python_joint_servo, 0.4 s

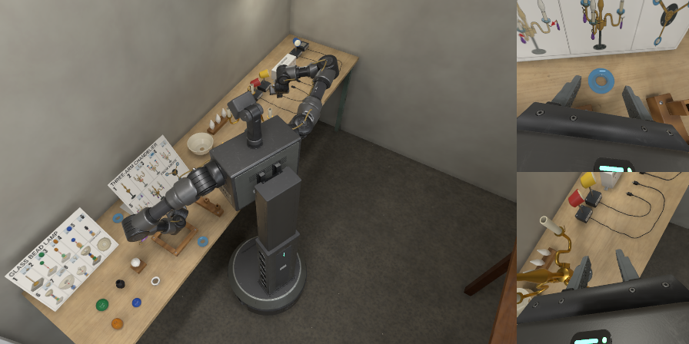R joints 116 63 -126 121 -67 -35 -9, 538 -481 328, 57 -29 -77, -47 -88 -1, 46. L joints 28 62 -108 115 53 -43 -122, 379 375 49, 73 0 -68, 0 -100 0, 76. Torso joints 935. Base. Camera -777 507 1752, 50 -31 -80, -57 -82 -4
right.servo_j([2.027, 1.096, -2.201, 2.105, -1.169, -0.618, -0.153])
right.gripper.move(0.046)
left.servo_j([0.482, 1.088, -1.886, 2.012, 0.925, -0.759, -2.130])
left.gripper.move(0.076)
torso.move(0.935)
base.move(0.000, 0.000, 0.000)

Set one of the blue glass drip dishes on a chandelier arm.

left.servo_j([0.503, 1.088, -1.916, 2.011, 0.929, -0.766, -2.121])
